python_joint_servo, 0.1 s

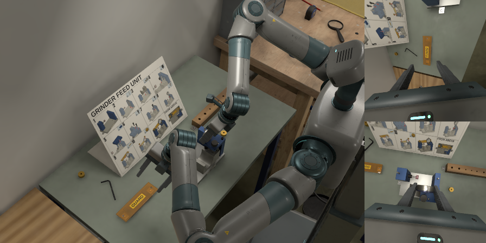R joints 115 -4 -107 118 -93 76 132, 457 101 149, 37 -5 -93, -17 -99 -1, 55. L joints 92 73 -80 131 -105 94 -33, 527 410 188, 37 14 -92, -93 1 -37, 77. Torso joints 728. Camera 72 1131 1487, 28 -59 -76, -88 -48 4
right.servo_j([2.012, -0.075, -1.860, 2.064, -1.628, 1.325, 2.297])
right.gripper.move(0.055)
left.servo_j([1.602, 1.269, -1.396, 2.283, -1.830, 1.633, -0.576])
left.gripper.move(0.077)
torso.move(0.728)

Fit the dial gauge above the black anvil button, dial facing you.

right.servo_j([2.001, -0.079, -1.870, 2.067, -1.643, 1.322, 2.308])
right.gripper.move(0.048)
